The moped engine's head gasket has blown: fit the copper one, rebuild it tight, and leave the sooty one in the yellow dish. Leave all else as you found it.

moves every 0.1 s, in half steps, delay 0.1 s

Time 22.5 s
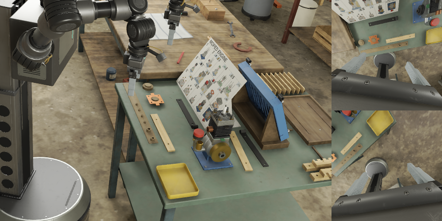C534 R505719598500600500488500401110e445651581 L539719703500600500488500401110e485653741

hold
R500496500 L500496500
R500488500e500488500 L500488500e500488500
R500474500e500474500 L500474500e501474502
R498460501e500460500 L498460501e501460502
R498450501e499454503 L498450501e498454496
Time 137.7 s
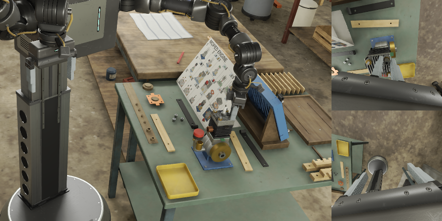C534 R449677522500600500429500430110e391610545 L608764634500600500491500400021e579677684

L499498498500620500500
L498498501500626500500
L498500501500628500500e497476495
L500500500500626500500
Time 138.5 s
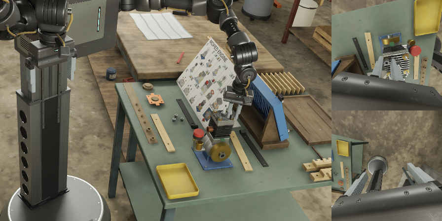C534 R449677522500600500429500430110e391610545 L608764634500600500402500520021e579669682

L501500502500626500500e501504502
L500498500500626500500e501504502
L498502501500626500500
L500500500500626500500e500498500
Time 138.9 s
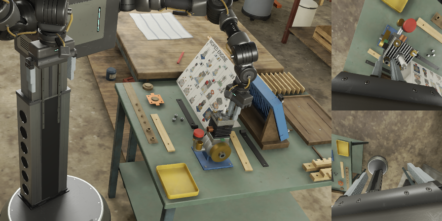C534 R449677522500600500429500430110e391610545 L608764634500600500452500588021e579669682

L500498500500628500500e500498500
L500500500500626500500e500500500
L500500500500628500500e500502500
L500500500500626500500
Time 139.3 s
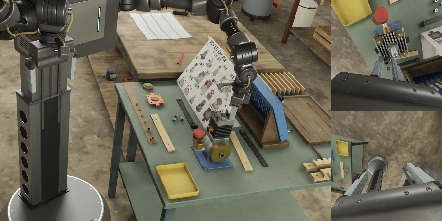C534 R449677522500600500429500430110e391610545 L608764634500600500536500593021e578669682

L500500500500628500500e500500500
L500498500500626500500e501504502
L498500501500624500500
L501500502500626500500e500500500
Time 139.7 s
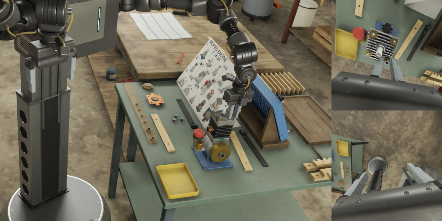C534 R449677522500600500429500430110e391610545 L608764634500600501595500532021e578669682

L500500500500628500500e500500500
L500500500500618500479e501502502
L500498500500578500500
L500500500500534500500
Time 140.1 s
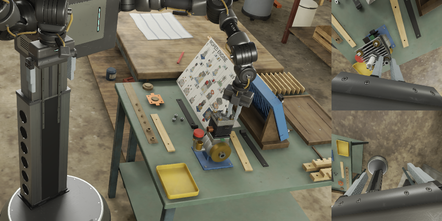C534 R449677522500600500429500430110e391610545 L608764634501600500588500452018e578669682

L500500500
L500500500500492500500
L500500500500450500500
L500500500500406500500
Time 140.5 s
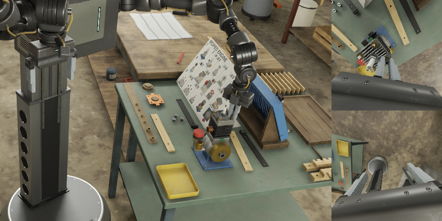C534 R449677522500600500429500430110e391610545 L608763634500600500586500450012e578668682

L500500500500380500500
L500500500500374500500
L500500500500374500500
L500500500500372500500e504510507
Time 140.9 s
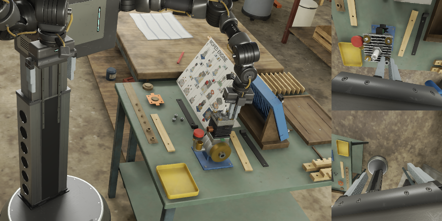C534 R449677522500600500429500430110e391610545 L608763634500600501596500527012e579673683

L500500500500372500500e502500504
L500500500500374500500e502496504
L500500500500374500500e502496504
L500500500500374500500
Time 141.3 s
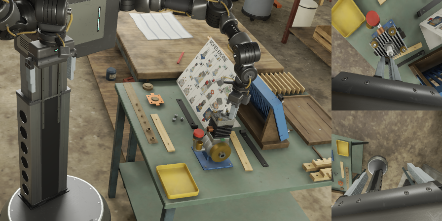C534 R449677522500600500429500430110e391610545 L608763634500600500541500591012e579674683

L500500500500372500500e497498499
L500500500500374500500
L500500500502374499500e500496500
L500500500500374500500e499494498
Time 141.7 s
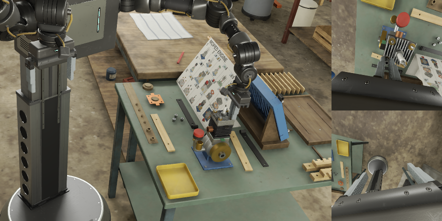C534 R449677522500600500429500430110e391610545 L608763634500600500456500590012e579674684

L500500500500372500500
L500500500500372500500e500500500
L500500500501374502500
L500500500501374502500e500496500
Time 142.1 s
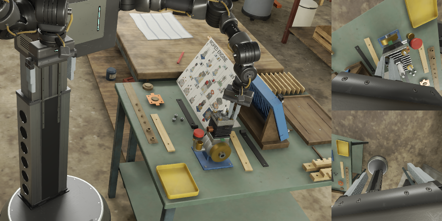C534 R449677522500600500429500430110e390609545 L608763634500600500403500524012e579674684

L500500500501374502500
L500500500501374502500e500496500
L500500500500374500500e500494500
L500500500500374500500e500494500
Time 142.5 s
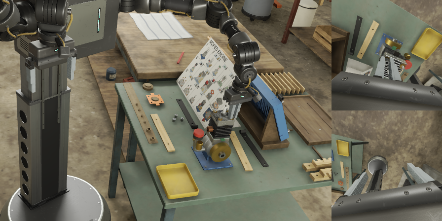C534 R449677522500600500429500430110e391610546 L608763634500600500419500441012e579674684

L500500500500374500500
L500500500500382500500
L500500500500424500500
L500500500500468500500
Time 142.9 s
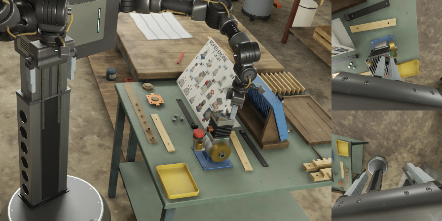C534 R449677522500600500429500430110e391610546 L608763634501600500489500401012e579675684

hold
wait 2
L500500500498500501510
L500500500500500500509
hold
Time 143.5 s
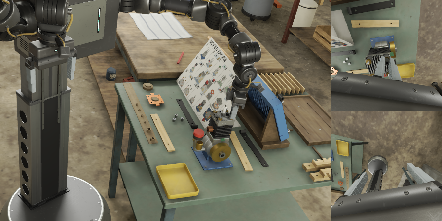C534 R449677522500600500429500430110e391610546 L608763634500600500495500400012e579676684

L500500500500500500500
L498500501498526501500
L498500501498572501500
L500500500500610500500e500478496
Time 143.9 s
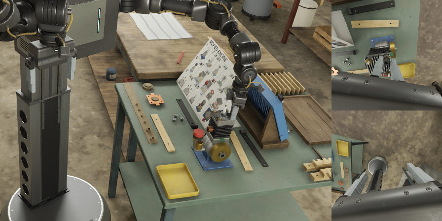C534 R449677522500600500429500430110e391610546 L608763634500600500490500401021e579676685

Re499494498 L500498500500624500500
L499498498500626500500
L498502501500626500500e496478493
L502498499500626500500
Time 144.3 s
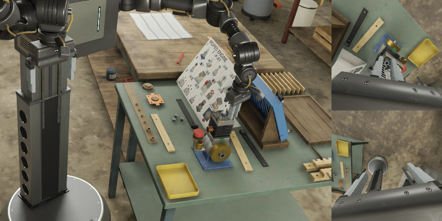C534 R449678522500600500429500430110e391610545 L608764634500600500421500438021e579673684

L501500502500626500500
L500500500500624500500e498490496
L498498501499626498500e500500500
L498500501500626500500e501504502
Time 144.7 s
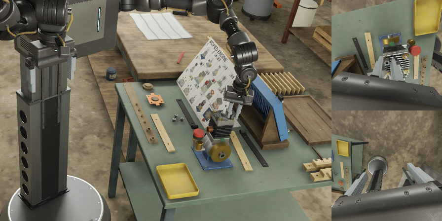C534 R449677522500600500429500430110e391609546 L608763634500600500402500520021e578668682

L501500502500626500500
L500500500500628500500e500500500
L500500500500626500500e501506502
L498500501500626500500
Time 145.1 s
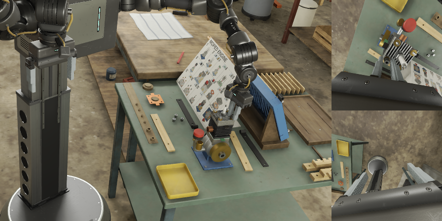C534 R449677522500600500429500430110e391609545 L608763634500600500453500588021e578668682

L500498500500626500500e500500500
L500498500500626500500e501504502
L500502500500626500500
L502500499498626501500e500498500
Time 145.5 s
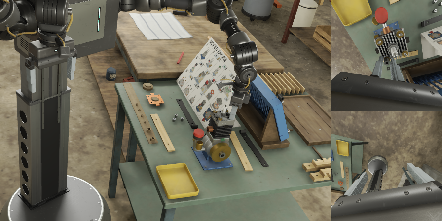C534 R449677522500600500429500430110e391610546 L608763634500600501537500593021e579669682

L500500500500626500500e500500500
L498500501500626500500e501502502
L500498500500626500500e500500500
L500498500498626501500
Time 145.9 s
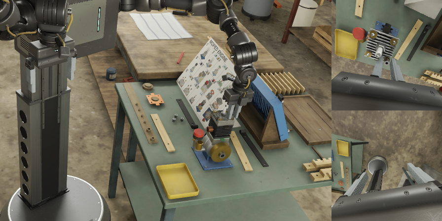C534 R449677522500600500429500430110e391609545 L608763634500600501598500521021e578669682

L500500500500626500500e500500500
L500500500500602500479
L498500501500552500500
hold
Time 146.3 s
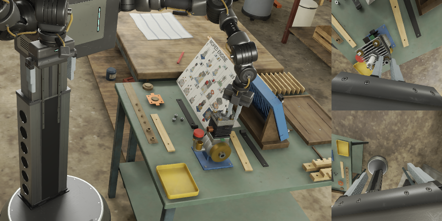C534 R449677522500600500429500430110e391610546 L608763634500600500588500452021e578669682

L500500500500502500500
hold
hold
L500500500500474500500
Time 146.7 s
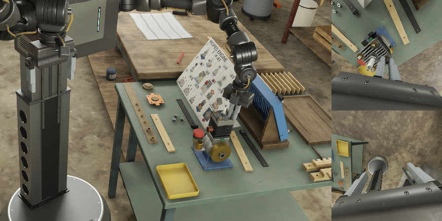C534 R449677522500600500429500430110e391610546 L608763634500600500584500446012e578668682

L500500500500426500500
L500500500500390500500
L500500500500376500500
L500500500500374500500
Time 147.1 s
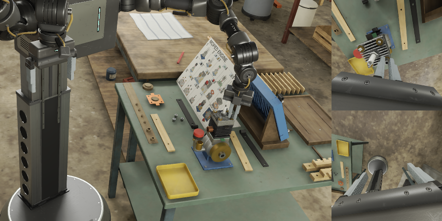C534 R449677522500600500429500430110e391610546 L608763634500600500599500485012e579670683

L500500500500372500500e503514505
L500500500500372500500
L500500500500374500500e500498500
L500500500500374500500
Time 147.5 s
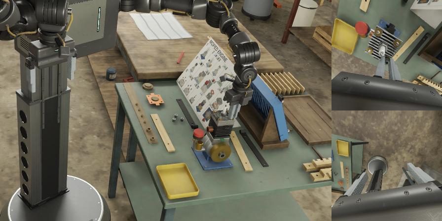C534 R449677522500600500429500430110e391609545 L608763634500600500575500566012e579674684

L500500500500374500500e501496502
L500500500500372500500
L500500500500372500500e501498502
L500500500500372500500e501496502
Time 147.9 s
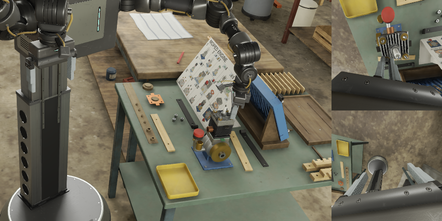C534 R449677522500600500429500430110e391609545 L608763634500600500498500600012e579674684

L500500500500374500500e501496502
L500500500500374500500e501498502
L500500500500374500500
L500500500500374500500e501498502
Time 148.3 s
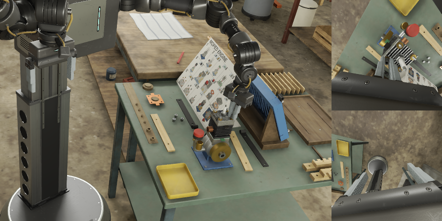C534 R449677522500600500429500430110e390609545 L608763634500600500422500563012e579674684

L500500500500372500500e501496502
L500500500500374500500e500494500
L500500500500374500500e501498502
L500500500500372500500
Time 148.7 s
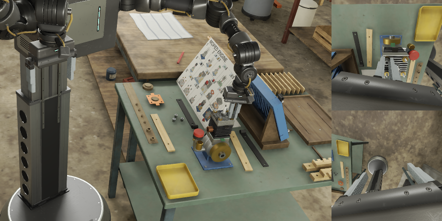C534 R449677522500600500429500430110e390609545 L608763634500600500404500471012e579673684

L500500500500372500500e501500502
L500500500500372500500
L500500500500374500500e501508502
L500500500500400500510
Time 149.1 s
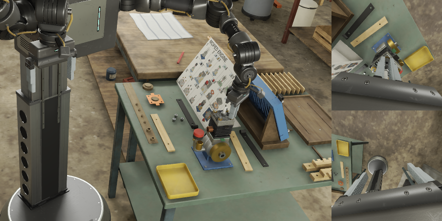C534 R449677522500600500429500430110e390609545 L608763634500600500462500408012e579675684

L500500500500446500509
hold
hold
L500500500500526500500
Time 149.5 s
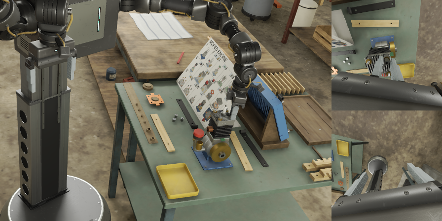C534 R449677522500600500429500430110e391610545 L608763634500600500496500400021e579676684

L500500500500574500500
L500500500500610500500e499478498
L498498501500626500500
L500498500500626500500
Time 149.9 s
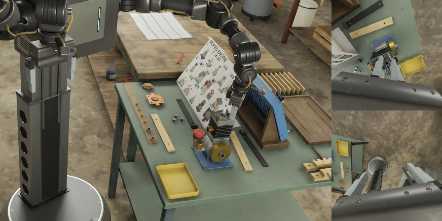C534 R449677522500600500429500430110e391610545 L608763634500600500455500411021e579674684

L500498500500626500500
L500500500500624500500e496476493
L500500500500626500500e497482495
L498500501500628500500
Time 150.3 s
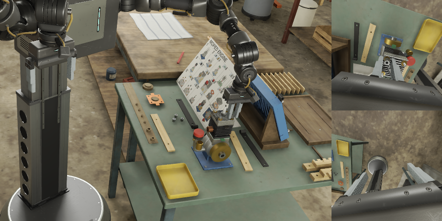C534 R449677522500600500429500430110e391610546 L608763634500600500403500476021e579670683

L500500500500626500500e500500500
L500500500500626500500e501506502
L500500500500626500500
L500500500500626500500e500498500
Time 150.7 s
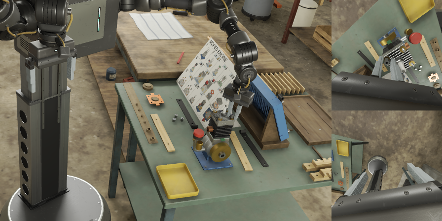C534 R449677522500600500429500430110e391610545 L608763634500600500420500559021e579669682

L500498500500626500500e501504502
L498500501500626500500
L500500500500628500500e499496498
L500498500500626500500e500500500
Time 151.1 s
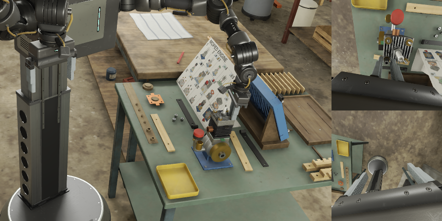C534 R449677522500600500429500430110e391610545 L608763634500600500494500600021e579669682

L500500500500628500500
L500500500500626500500e500500500
L500500500500626500500e501504502
L498500501500624500500
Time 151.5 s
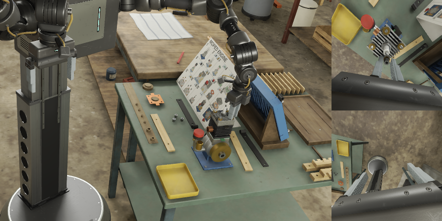C534 R449677522500600500429500430110e391610545 L608763634500600500573500568021e578668682

L501500502500626500500e500500500
L500498500498628501500
L500500500498626501500e501504502
L500498500500600500479
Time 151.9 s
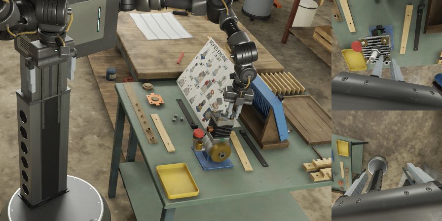C534 R449677522500600500429500430110e391610545 L608763634500600500599500488021e578668682

L498502501500554500500
L500500500500518500500
hold
hold
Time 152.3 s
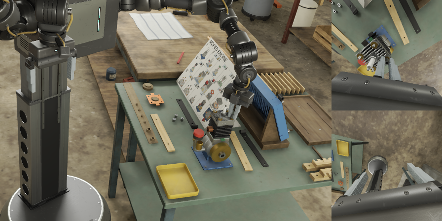C534 R449677522500600500429500430110e391609545 L608763634500600500584500446012e578668682

hold
L500500500500452500500
L500500500500402500500
L500500500500376500500
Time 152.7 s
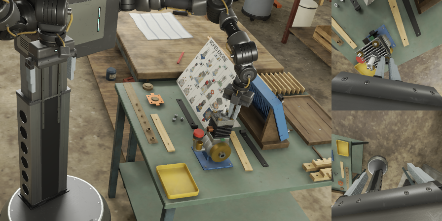C534 R449677522500600500429500430110e391610545 L608763634500600500597500474012e579670683

L500500500500374500500
L500500500500374500500
L500500500500374500500e502510504
L500500500500374500500
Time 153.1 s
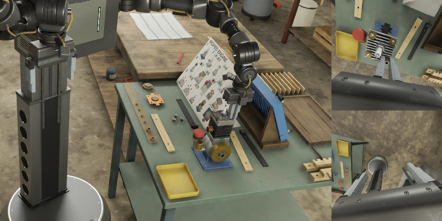C534 R449677522500600500429500430110e391610545 L608763634500600500588500548012e579673684

L500500500500374500500e500498500
L500500500500374500500e499494498
L500500500500374500500
L500500500500372500500e501500502
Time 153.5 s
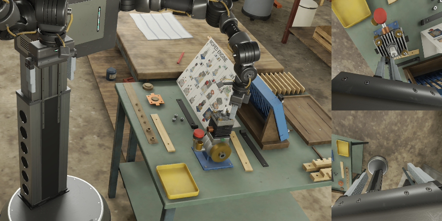C534 R448677522500600500429500430110e390609545 L608763634500600500520500598012e579673684

L500500500500374500500
L500500500500376500500e500496500
L500500500500374500500e500498500
L500500500500372500500e500496500
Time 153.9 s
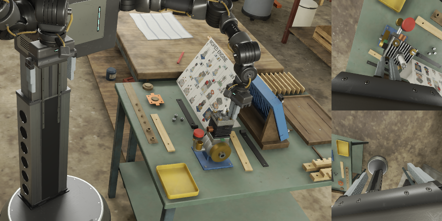C534 R449677522500600500429500430110e390609545 L608763634500600500438500578012e579674684

L501500502500374500500e501498502
L501500502500372500500e501500502
L501500502500374500500e501498502
L500500500500372500500
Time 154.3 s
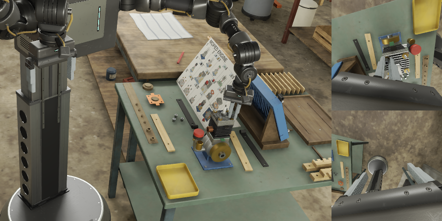C534 R449677522500600500429500430110e390609545 L608763634500600500400500502012e579673684

L500500500500374500500e500498500
L500500500500374500500e500496500
L500500500500374500500e500496500
L500500500500374500500
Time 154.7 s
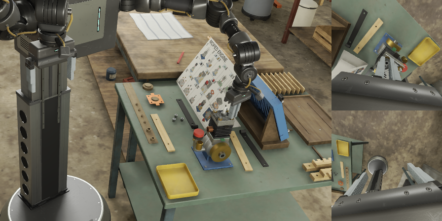C534 R449677522500600500429500430110e391610545 L608763634500600500434500425012e579673684

L498500501500382500510
L498500501500422500509
L498500501500466500500
hold
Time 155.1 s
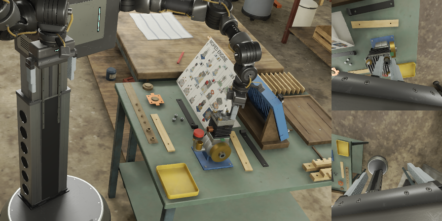C534 R449677522500600500429500430110e391610545 L608763634500600500494500400022e579676684

L500498500500508500500
L500500500500550500500e498488496
L500500500500594500500
L500500500500620500500
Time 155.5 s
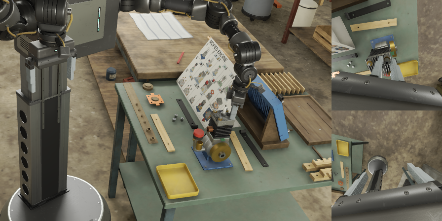C534 R449677522500600500429500430110e391610545 L608763634500600500475500403022e579675684

L500498500498626501500e497476495
L500498500500626500500
L500498500500626500500
L499500498500628500500
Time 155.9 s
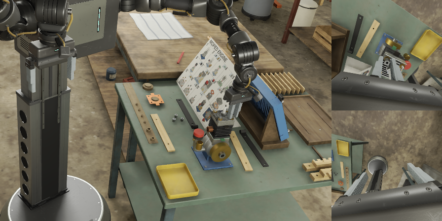C534 R449677522500600500429500430110e391610546 L608763634500600500410500456021e579671683

L500500500500626500500
L500500500500626500500e500498500
L498500501500626500500
L499502503500626500500e501502502
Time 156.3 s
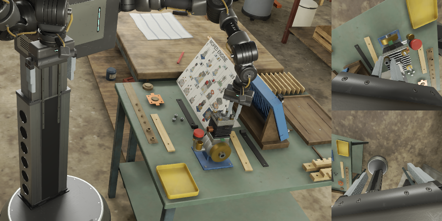C534 R449677522500600500429500430110e391610545 L608763634500600500409500541021e578668682

L500498500500628500500e500500500
L500500500500624500500
L500500500500626500500e500500500
L500500500500626500500e501504502
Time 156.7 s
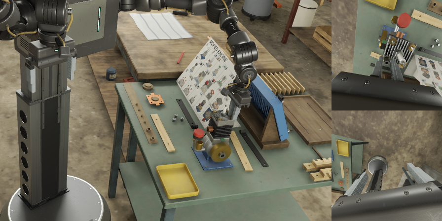C534 R449677522500600500429500430110e391610545 L608763634500600500483500598021e578668682

L500500500498628501500
L500498500498626501500e500500500
L500498500500628500500e500500500
L500500500500626500500
